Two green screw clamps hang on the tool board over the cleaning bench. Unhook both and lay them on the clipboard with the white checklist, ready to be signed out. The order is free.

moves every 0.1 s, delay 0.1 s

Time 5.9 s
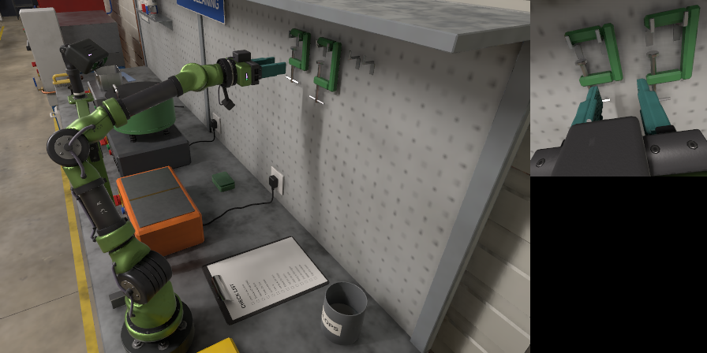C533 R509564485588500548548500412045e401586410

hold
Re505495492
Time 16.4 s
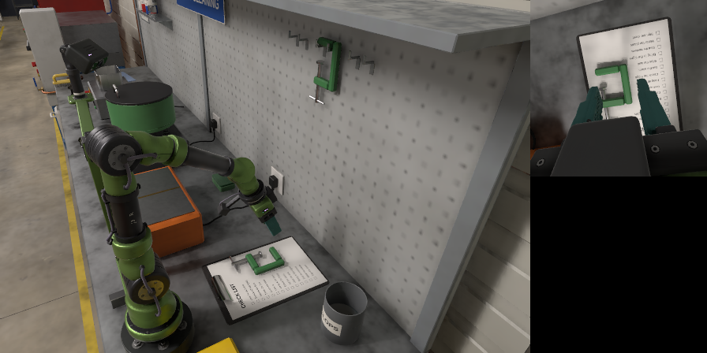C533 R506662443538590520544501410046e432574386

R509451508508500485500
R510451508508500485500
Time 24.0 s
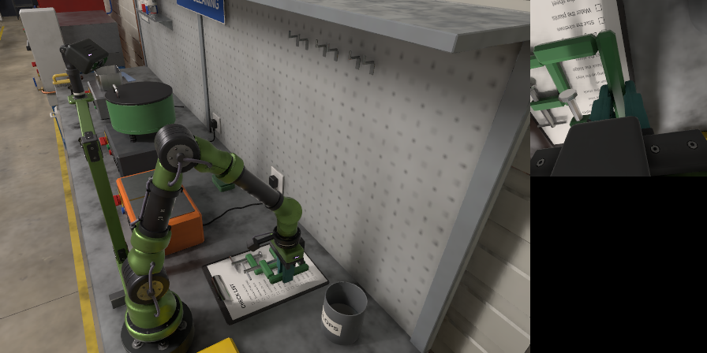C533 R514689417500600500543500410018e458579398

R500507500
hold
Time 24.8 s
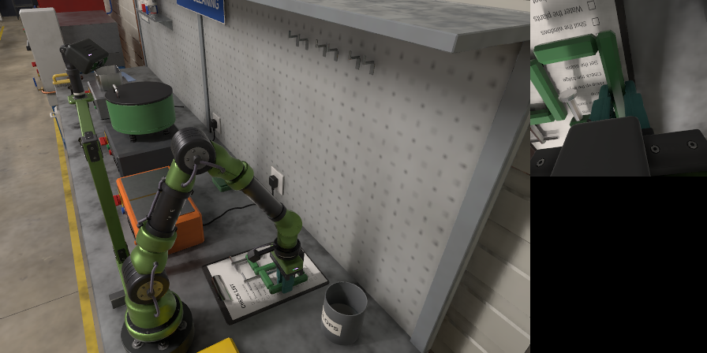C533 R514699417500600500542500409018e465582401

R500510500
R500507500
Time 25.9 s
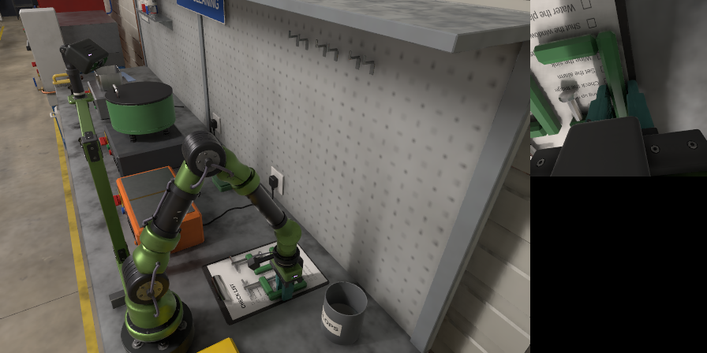C533 R514704417500600500542500409030e470584403

hold
R500496500
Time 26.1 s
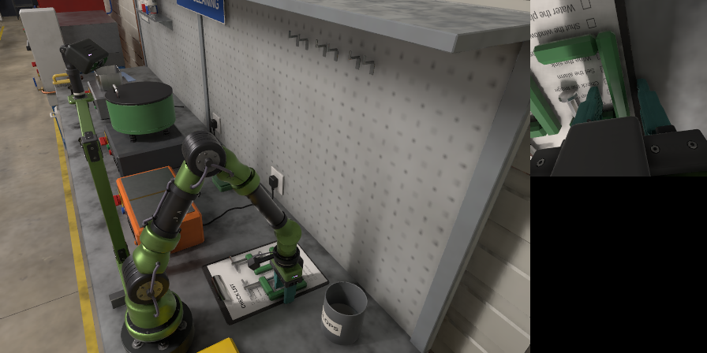C533 R514704417500600500542500409046e470584403

R500489500
R500479500
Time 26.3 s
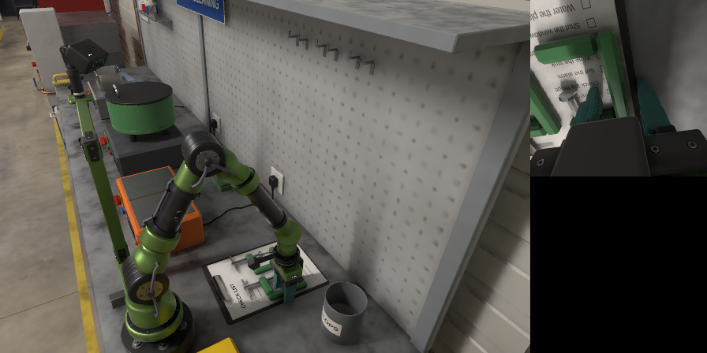C533 R514704417500600500542500409046e469584403

R500470500
R500461500
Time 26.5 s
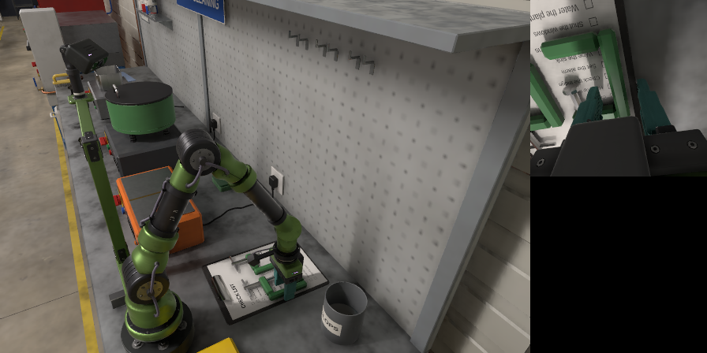C533 R514699417500600500542500409046e466582401

R500454500
R500453500
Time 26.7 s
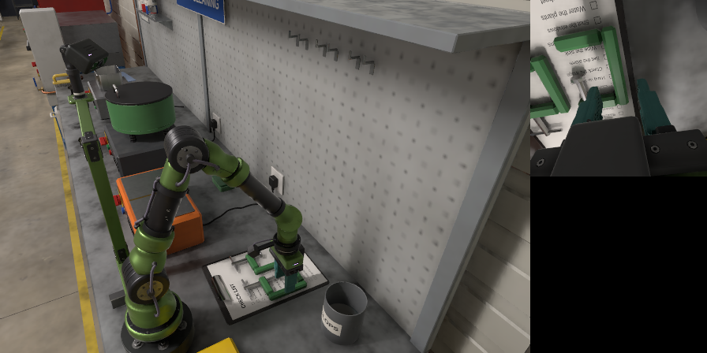C533 R514691417500600500542500409046e460579399

R500457500
R500465500
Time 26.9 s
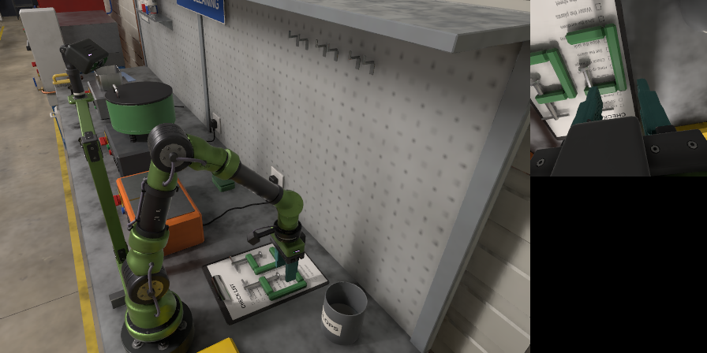C533 R514680417500600500542500409046e454577396

R500475500
R500486500
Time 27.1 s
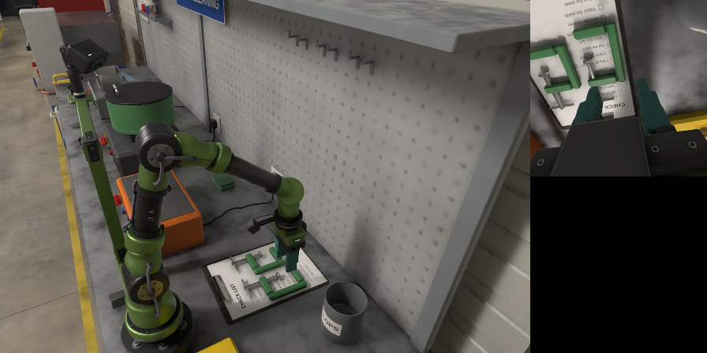C533 R514672417500600500542500409046e450576393

R500494500
hold
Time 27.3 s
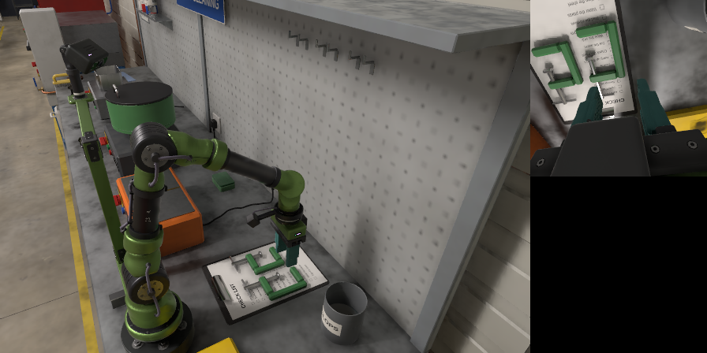C533 R514668417500600500542500409046e449575393

hold
hold
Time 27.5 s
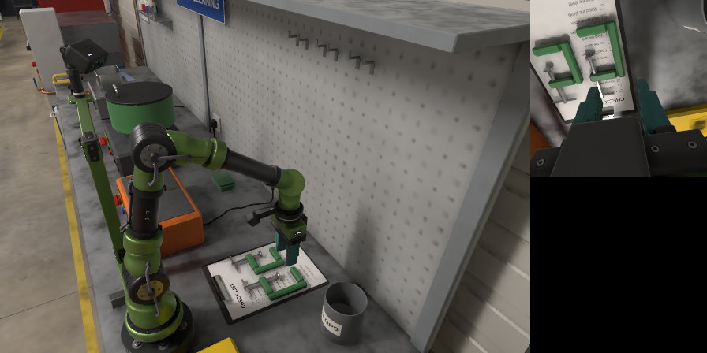C533 R514668417500600500542500409046e449575393

hold
hold
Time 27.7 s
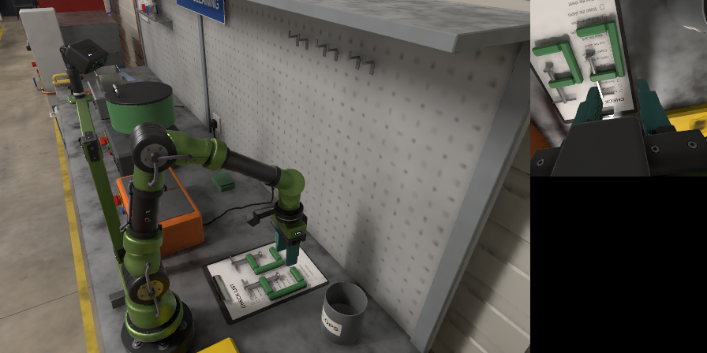C533 R514668417500600500542500409046e449575393

hold
hold
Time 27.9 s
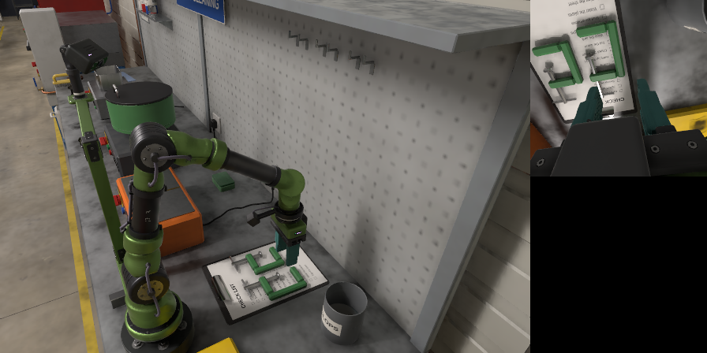C533 R514668417500600500542500409046e449575393

hold
hold
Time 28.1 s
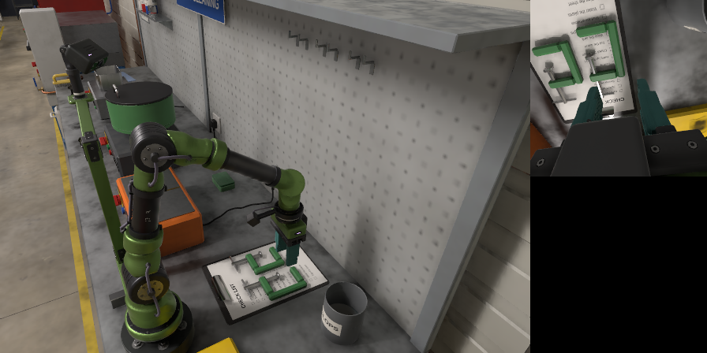C533 R514668417500600500542500409046e449575393

done
